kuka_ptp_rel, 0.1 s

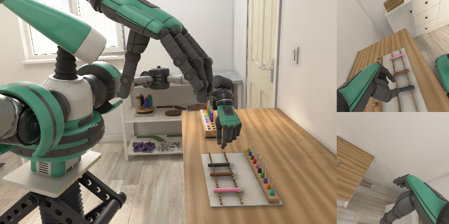R joints 8 121 31 90 114 -79 16, 482 -387 435, 0 0 -100, 100 0 0, 96, tips 15 -12 123, 21 106 124, 4 106 125, -13 107 122, -28 104 102. L joints 93 65 -82 98 108 -68 -30, 507 223 107, -16 3 -99, -47 88 10, 8, tips 15 -31 125, 16 -63 125, 7 -44 75, -10 -40 66, -22 -39 59. Torso joints 200. Base. Camera 600 -780 522, -26 92 -28, 97 26 -5

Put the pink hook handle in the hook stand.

L: PTP_REL {A1 -0.95, A2 -4.32, A3 0.85, A4 -4.54, A5 2.99, A6 -1.64, A7 -1.79}
L: GRIP(8.0)
